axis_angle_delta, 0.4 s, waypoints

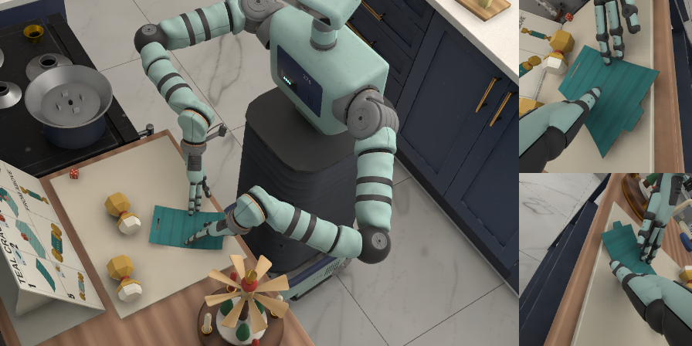R 460 21 15, 0 -22 -97, 51 84 -19, 23, tips 47 87 63, 22 117 85, 3 129 85. L 500 221 15, -4 22 -97, -69 70 19, 24, tips 47 -87 63, 21 -118 85, 3 -129 85. Base. Camera 1045 838 1433, -43 -42 -80, -79 60 11

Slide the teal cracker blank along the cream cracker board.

right position: -0.9 -1.2 -0.3; rotation: -0.67 0.74 0.12 0.2; thumb: -0.1 0.1 0.0; index: 0.1 0.3 -0.4; middle: 0.0 0.0 0.0
left position: -0.3 -1.5 -0.4; rotation: -0.08 0.24 -0.97 1.9; gripper: 2.4; thumb: -0.1 0.0 0.1; index: 0.1 -0.3 -0.4; middle: 0.0 0.0 0.1
base: 0.0 0.0 0.0
